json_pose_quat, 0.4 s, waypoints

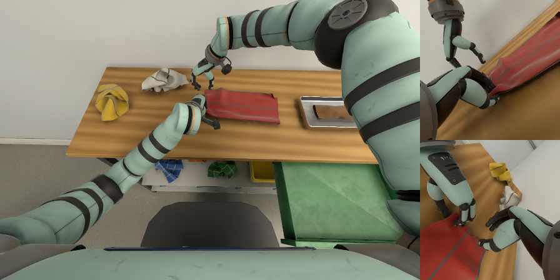R 583 20 912, -2 -14 -99, 15 98 -15, 29, tips 12 19 104, 18 61 105, 3 60 105. L 508 23 867, 26 -15 -95, -96 2 -26, 14, tips 13 -28 103, 18 -54 104, 4 -56 105. Base. Head 0 55. Camera 126 0 1355, 47 0 -88, 0 -100 0
{"right": {"position": [0.583, 0.020, 0.912], "rotation": [0.003, -0.075, -0.995, 0.073], "gripper": 0.029, "thumb": [0.012, 0.019, 0.104], "index": [0.018, 0.061, 0.105], "middle": [0.003, 0.060, 0.105]}, "left": {"position": [0.508, 0.023, 0.867], "rotation": [0.042, -0.683, 0.714, -0.144], "gripper": 0.014, "thumb": [0.013, -0.028, 0.103], "index": [0.018, -0.054, 0.104], "middle": [0.004, -0.056, 0.105]}, "base": [0.000, 0.000, 0.000], "head": [-0.002, 0.959]}

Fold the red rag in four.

{"right": {"gripper": 0.030, "thumb": [0.013, 0.018, 0.104]}, "left": {"position": [0.508, 0.022, 0.869], "rotation": [0.050, -0.682, 0.714, -0.151], "gripper": 0.000, "thumb": [0.014, -0.036, 0.100], "index": [0.018, -0.048, 0.103], "middle": [0.004, -0.051, 0.104]}}
